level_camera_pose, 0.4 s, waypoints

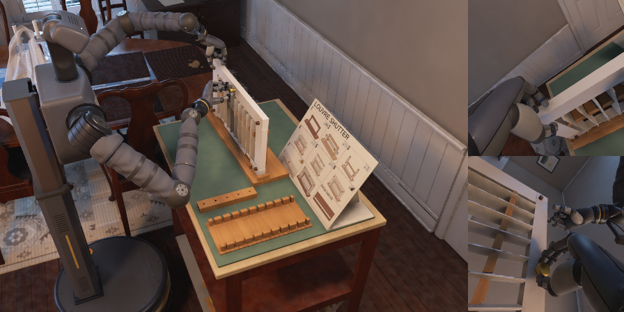R -26 902 1529, 92 5 38, -35 -32 88, 17, tips 15 31 124, 24 63 125, 6 63 125, -10 42 57, -22 41 52. L -79 872 1702, 2 100 1, -92 2 -40, 18, tips 15 -23 124, 15 -70 126, 6 -43 74, -10 -40 66, -21 -39 59. Base. Camera 1191, -1 63 78, 100 1 0
R494725632592505538465468588017t500500500i500500500m500500500r500500500l500500500 L480718675502600501408502460018t500500500i500500500m500500500r500500500l500500500 B500500500

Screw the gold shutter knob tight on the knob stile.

R494726633592505539480420556002t502522492i499489496m500492496l501499501 L480721676500600500408500461020i500498500m500500499
